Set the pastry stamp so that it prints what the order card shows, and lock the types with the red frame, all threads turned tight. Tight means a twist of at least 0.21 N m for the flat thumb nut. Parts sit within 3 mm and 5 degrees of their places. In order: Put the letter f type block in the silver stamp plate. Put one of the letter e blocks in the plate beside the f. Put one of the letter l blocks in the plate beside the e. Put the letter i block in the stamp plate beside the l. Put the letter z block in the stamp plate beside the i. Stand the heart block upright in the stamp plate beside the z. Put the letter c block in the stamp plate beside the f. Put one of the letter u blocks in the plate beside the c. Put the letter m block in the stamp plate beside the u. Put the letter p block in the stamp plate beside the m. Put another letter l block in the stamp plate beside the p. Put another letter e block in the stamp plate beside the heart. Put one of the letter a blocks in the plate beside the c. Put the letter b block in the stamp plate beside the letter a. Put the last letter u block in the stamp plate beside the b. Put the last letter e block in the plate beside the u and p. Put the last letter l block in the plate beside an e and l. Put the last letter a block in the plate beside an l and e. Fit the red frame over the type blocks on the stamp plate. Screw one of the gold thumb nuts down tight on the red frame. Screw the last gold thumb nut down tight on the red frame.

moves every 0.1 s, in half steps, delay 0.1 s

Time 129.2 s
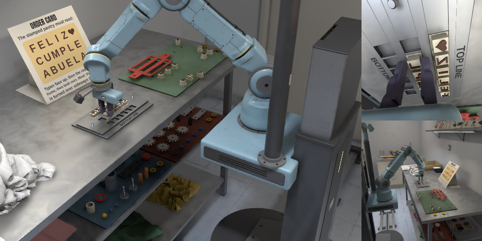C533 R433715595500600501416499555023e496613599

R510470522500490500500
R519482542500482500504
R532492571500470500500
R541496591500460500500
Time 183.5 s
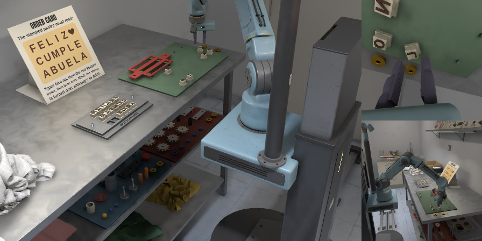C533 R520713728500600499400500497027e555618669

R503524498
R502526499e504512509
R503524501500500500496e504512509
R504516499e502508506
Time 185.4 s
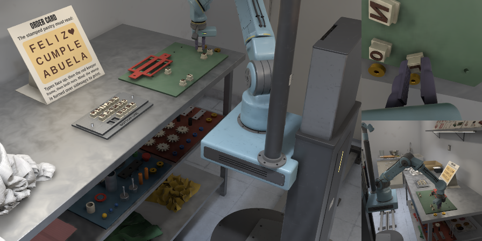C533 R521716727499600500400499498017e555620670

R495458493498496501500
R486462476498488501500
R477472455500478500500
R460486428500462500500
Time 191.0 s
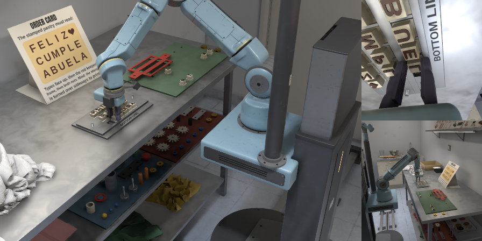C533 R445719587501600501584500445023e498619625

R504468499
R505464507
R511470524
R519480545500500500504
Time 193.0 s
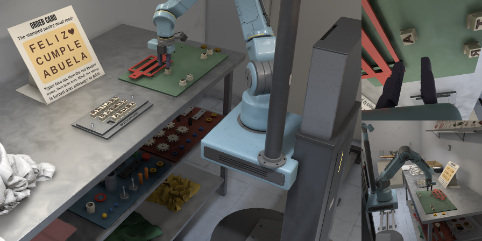C533 R490711673501600500583500445027e552610661

R505506511
R501504504
hold
R500502500
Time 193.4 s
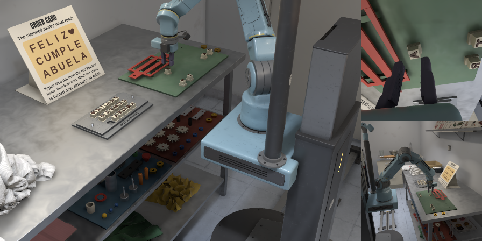C533 R491712674501600500583500445027e553611661

hold
hold
R500506500
R502512499502498499500
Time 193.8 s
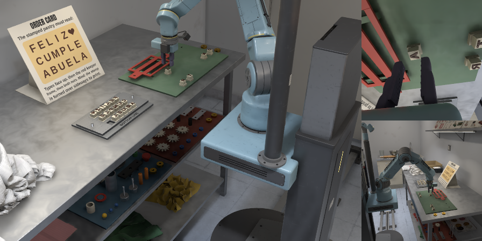C533 R491712674501600500583500445027e553611662

R502520499
R499524498
R498526501
R498524501502500499496
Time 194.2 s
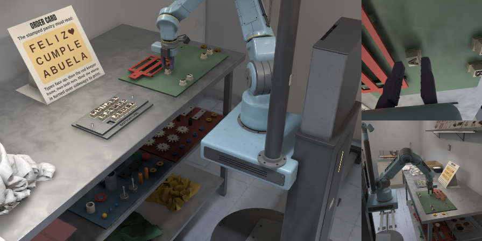C533 R491718674501600501584499445027e550613663

R498516501
R497508502
hold
hold
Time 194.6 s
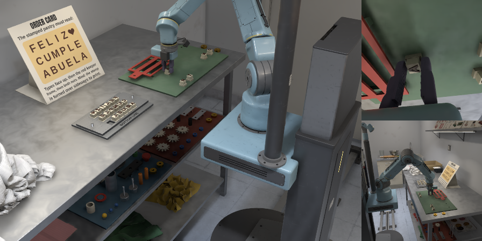C533 R490720675502600502584500446023e549615664

R500500500500500500487
hold
hold
hold
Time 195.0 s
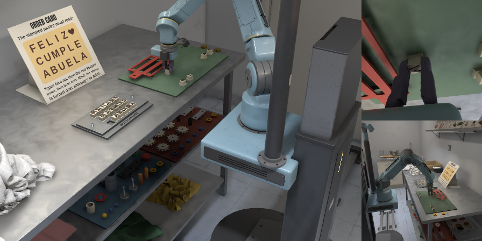C533 R490720675502600502584500446017e549615664

hold
hold
R500488500
R500476500
R499462498
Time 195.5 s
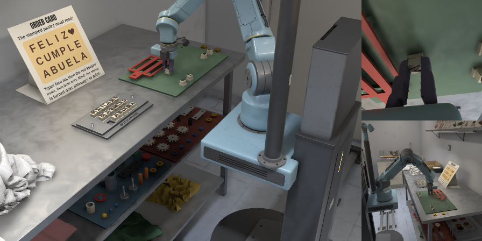C533 R490716675502600502584500446017e550613663

R495456493
R488462479
R480472460
R467486435e478488481
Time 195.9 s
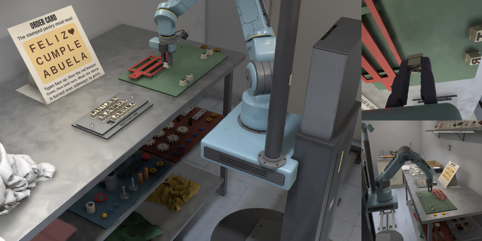C533 R488709670502600502584500446017e550608658

R457496416498500501500
R449500404
R447500398
R447500395
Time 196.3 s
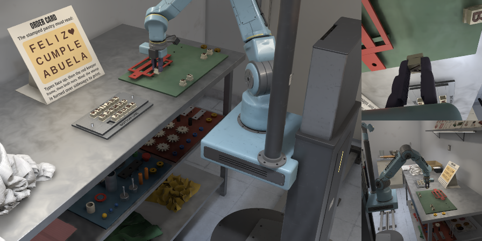C533 R477708650501600501584500446017e540607652

R447500395
R448500400e441506468
R448500400e440510469
R447500398e437510461
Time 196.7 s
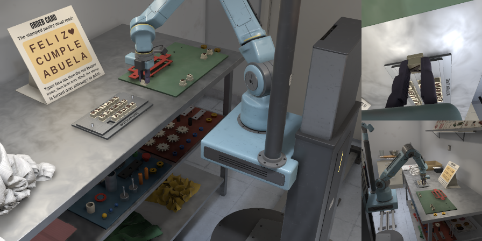C533 R465709628501600501584500445017e526608645

R447500398500502500500e436512457
R447500398e436516457
R447500398
R449500397
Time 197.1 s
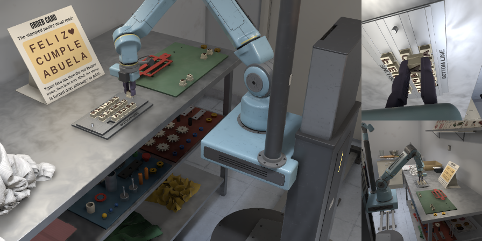C533 R453709605501600501583500445017e512611635

R450500403
R454500412
R462502427
R475504449
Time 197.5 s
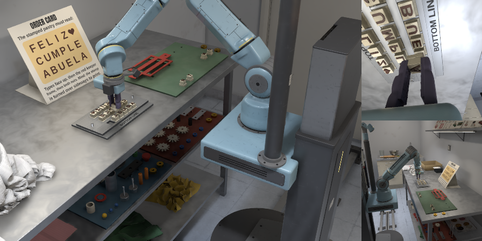C533 R443709586501600501583500445017e501615623

R486510473
R493518490e486514500
R498524497e487516506
R500524500
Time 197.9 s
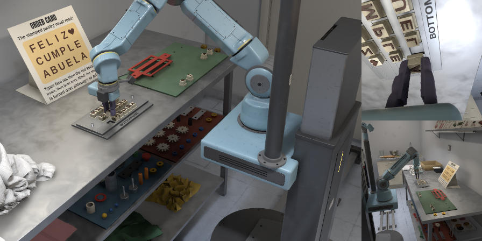C533 R441712582501600501583500445017e497618622

R500518500
hold
R501504502
hold
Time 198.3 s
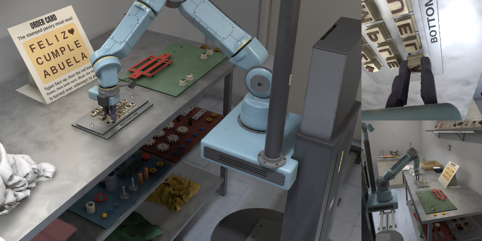C533 R442715582501600501583500445017e496620622

R500500500
hold
R500504500
R500508500
R500510500
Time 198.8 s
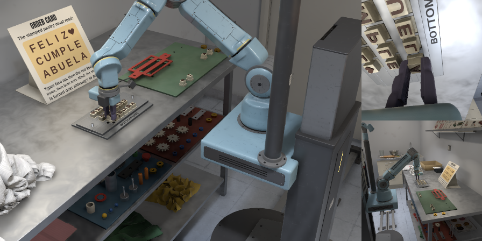C533 R441716582501600501583500445017e495620622

R500510500
R500510500
R500510500
R501510502
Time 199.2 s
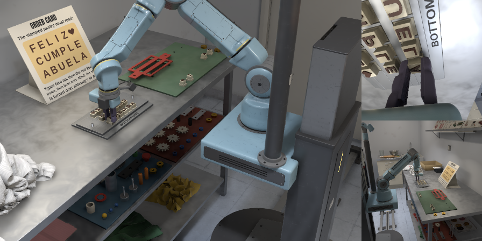C533 R441718582501600501583500445017e495621622

R500510500
R500506500
hold
hold
R500502500500500500510
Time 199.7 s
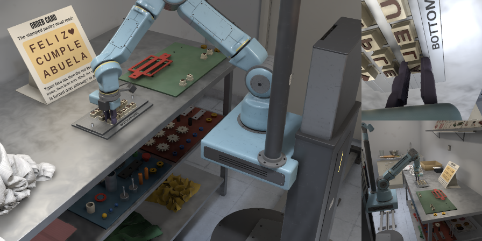C533 R441719582501600501583500445017e494622622

R500502500500500500506
hold
hold
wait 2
R502490499
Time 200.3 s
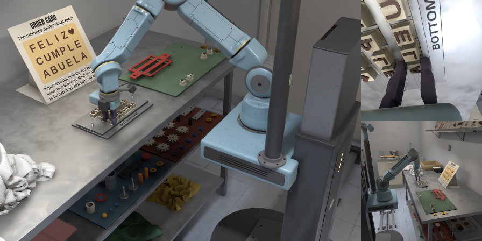C533 R441719582501600501583500445023e494622622

R504478499
R504466499498502501500
R501460504498506501500
R501468519500520500500
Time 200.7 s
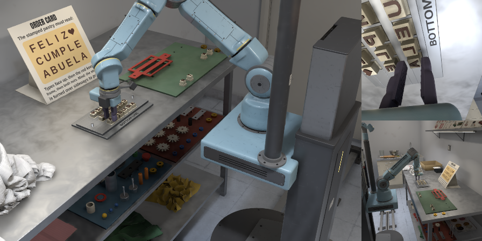C533 R442713583500600500582500443023e497618622

R501480536502534499524
R504490558500554500500
R506496576501572502500e528486527
R508500586500584500500
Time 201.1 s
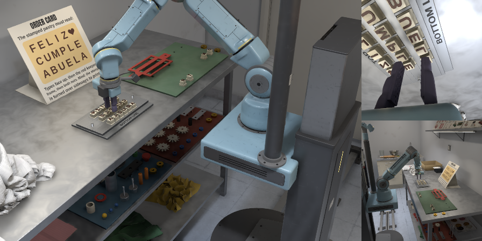C533 R443710592500600501560501420039e503614626

R508502586500586500500
R508500589500588500500
R510500588500588500500
R508500589500588500500
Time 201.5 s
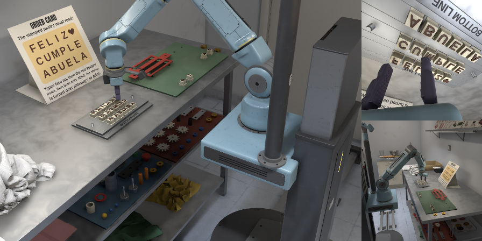C533 R445710614500600500489500401047e509611630

R510498588500586500500e519494521
R510500588500588500500e516498520
R509500591500590500500e512500518
R508500589500588500500e510500515
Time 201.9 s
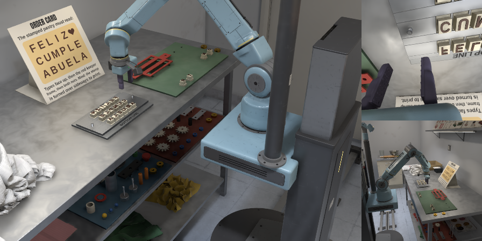C533 R447710631500600500435500424047e512610634

R508500589500586500500e507502514
R510500588500586500500e506506515
R510500588500588500500e502508518
R510500588500588500500
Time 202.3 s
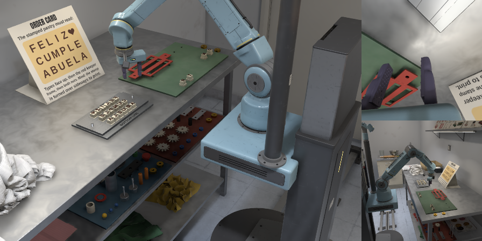C533 R450710653499600500401499489047e514611638

R510502588499586498500
R508504575499574498500
R505506564500562500500
R505508543500542500500
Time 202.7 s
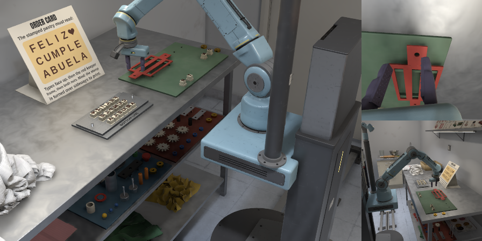C533 R452711670500600500411500545047e513614641

R503514525500524500500
R500514510501510502500
R501510502
R502504499500500500500
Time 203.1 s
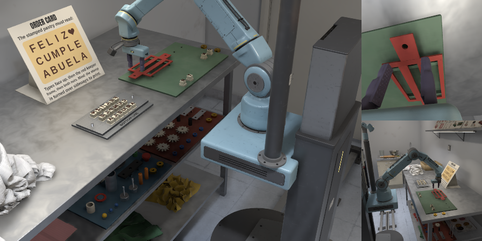C533 R452713673499600500416499555047e512616642

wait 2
R500500500
hold
R501504502
R501510502
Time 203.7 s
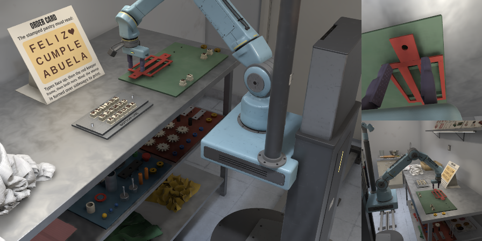C533 R452713673499600500416500555047e511616642

R500516500502498499500
R502520499
R502520499500500500500
R503518501500500500496
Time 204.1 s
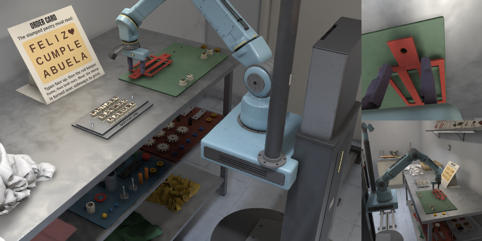C533 R452718673500600500416500554047e510618643

R504512499500500500500
R503506498
R502502499
hold
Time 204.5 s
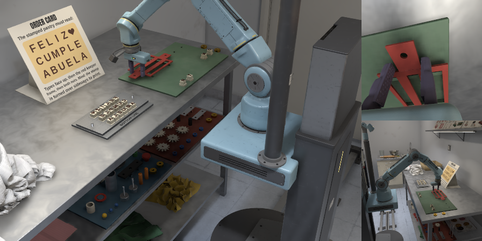C533 R453719673500600500416500554043e510618643

R502500499500500500483
hold
R500500500
hold
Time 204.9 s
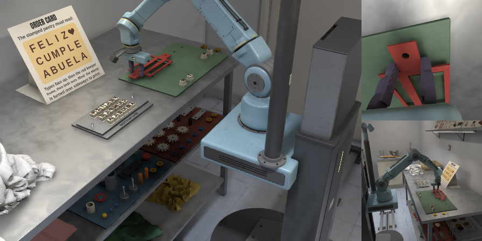C533 R453719673500600500416500554035e510618643

hold
hold
R500488500
R500476500
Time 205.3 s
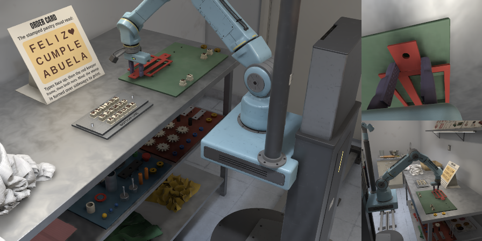C533 R453719673500600500416500554035e510618643

R499462498e517484496
R498458494
R494462480
R486472459
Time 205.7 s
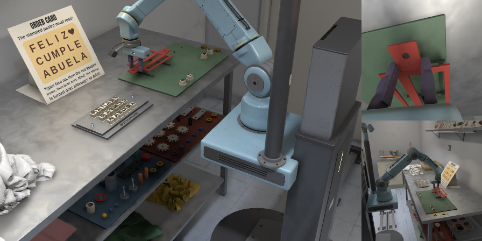C533 R453711672499600500416499554035e513614641

R479486434
R474494416
R469500405
R468500401
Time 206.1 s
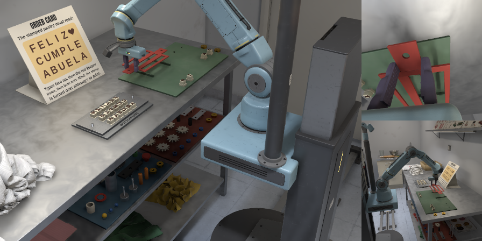C533 R448708656500600500416500554035e510611631

R467500399
R470500399e481498458
R468500401
R468498401
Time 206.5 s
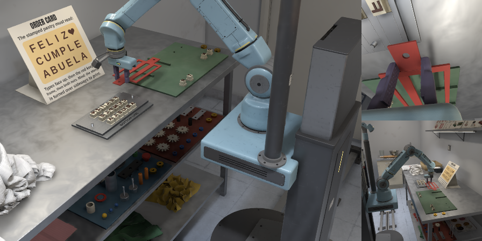C533 R439709632499600500416499554035e505610621

R469500398
R469500398499498498500
R467500399
R467500399
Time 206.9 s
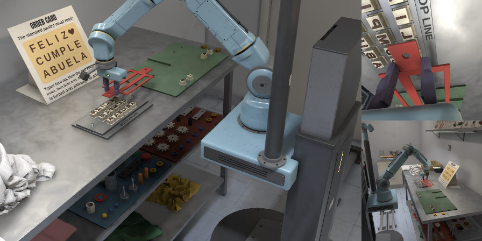C533 R433708612500600500416500554035e499612609

R470500399
R470500404e477516455
R474504420
R481508440
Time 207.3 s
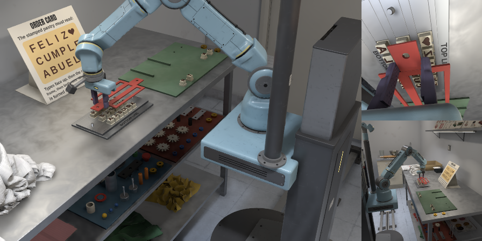C533 R425709589500600500416500554035e494615599

R488516462
R495522482
R497522495
R499516498
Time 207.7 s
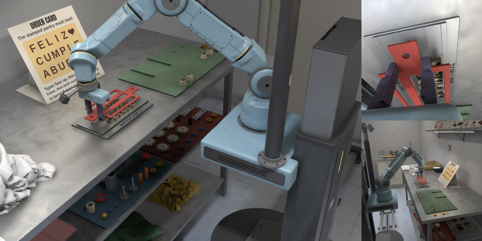C533 R424713584500600500416500554035e491618596

hold
R501502502
hold
hold
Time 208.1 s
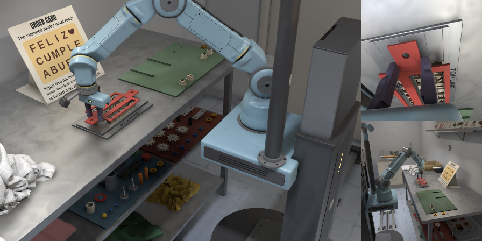C533 R424714584500600500416500554035e491619596

hold
R498504501
R498508504
R499510503
R501510502
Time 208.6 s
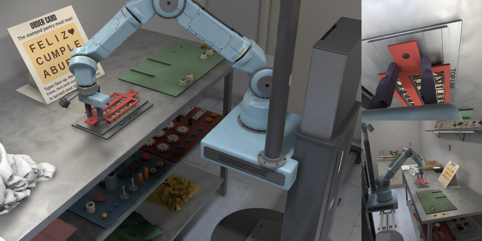C533 R423715584500600500416500554035e490620596

R500510500
R500510500
R500510500
R500508500
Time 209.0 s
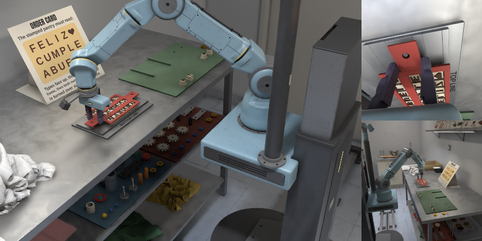C533 R423717584500600500416500554035e489621596

R500508500503500501500
R500508500
R500506500500500500500
hold
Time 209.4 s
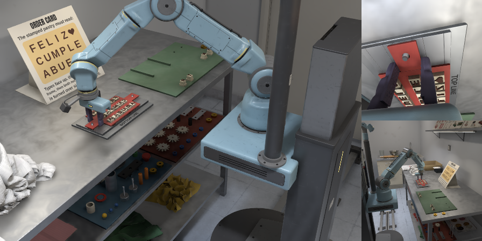C533 R423719584500600501415499553035e489621596

hold
hold
R500500500500500500510
R500500500500500500508
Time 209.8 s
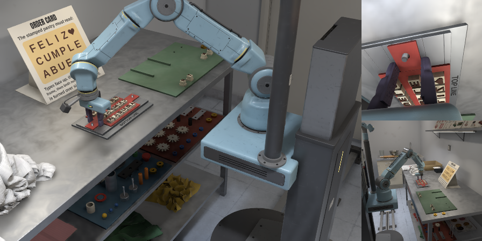C533 R423719584500600500416500554035e489621596

hold
hold
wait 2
R498490501
R495478503
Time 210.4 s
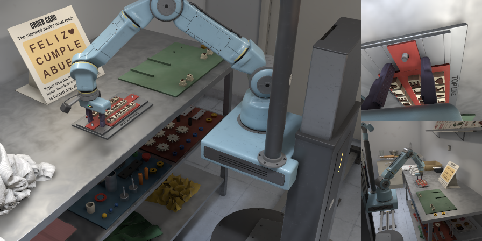C533 R423719584500600500416500554043e489621596

R496466505
R503460508
R518466522500498500500
R530480540500496500495
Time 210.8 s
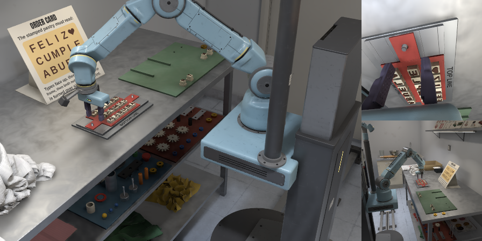C533 R424712586499600500415499553043e493617597

R544490567500496500500e533470545
R557496590500494500500
R563500602500492500500
R566500607500492500500
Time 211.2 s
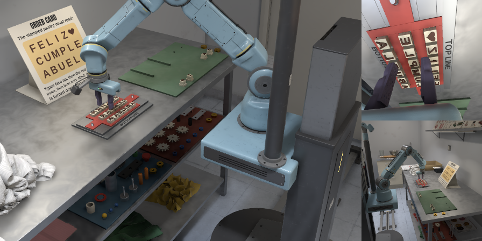C533 R436710605499600500413499549038e501610608

R568500609500494500500
R568500609500492500500
R568500609499492498500e546484560
R568500609499492498500e548488562
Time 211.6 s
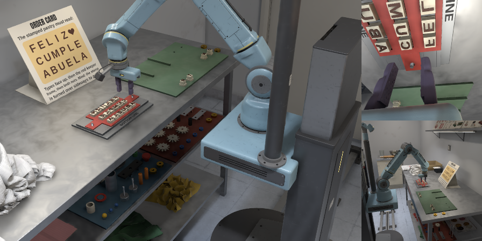C533 R449710626499600500410499544038e512605620

R566500610500492500500e546490556
R566500610502492499500e546492553
R566500607502494499500
R568500609500494500500
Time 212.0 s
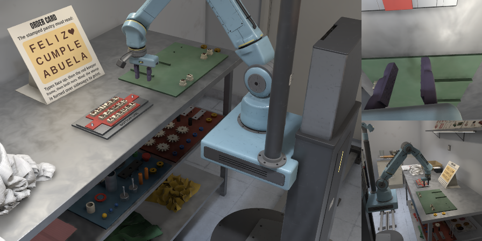C533 R465710650500600500408500539038e522603633

R568500609500492500500
R567500612500492500500
R567500612500492500500
R566500607500492500500e545514554
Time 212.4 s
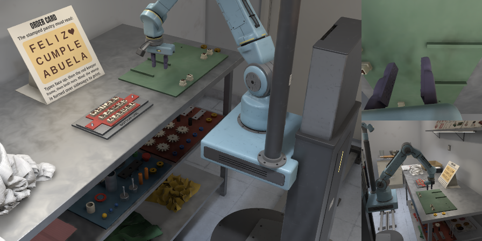C533 R479710674499600499406500533038e532604644

R567500612502492499500e547518555
R568500609502492499500
R568502609500492500500
R566500610501494502500
